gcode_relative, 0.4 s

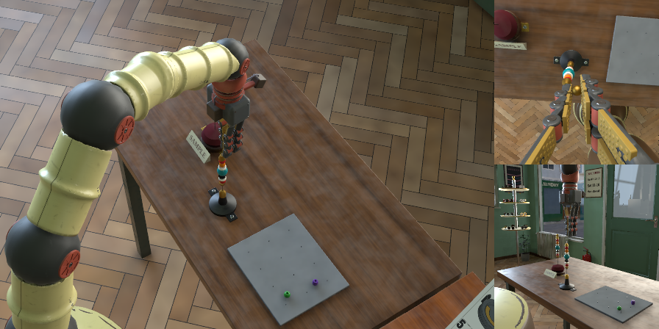R 642 41 267, 0 0 -100, -28 -96 0, 11. Camera -192 -575 1602, 49 33 -81, 58 -82 2

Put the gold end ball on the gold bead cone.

G91 G1 X-0.3 Y16.3 Z1.0 A-0.1 B-0.1 C9.7 S0.3
